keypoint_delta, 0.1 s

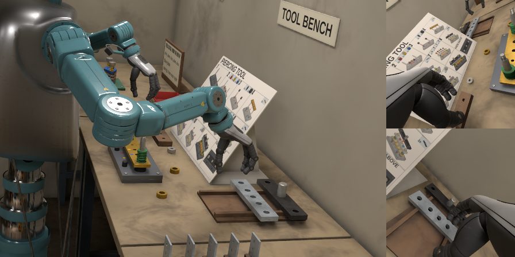R 177 576 1481, 0 100 0, 94 0 35, 58, tips 15 10 124, 24 83 125, 6 83 125. L -108 534 1966, 1 100 0, -95 1 30, 34, tips 15 -22 125, 24 -71 125, 6 -71 125. Base. Camera 1520, 4 31 95, 99 -12 0

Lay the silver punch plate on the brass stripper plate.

R499499500496501499505501502t500500500i500500500m500501500 L499500500505500500497500502t500500500i500500500m500500500 B502484535
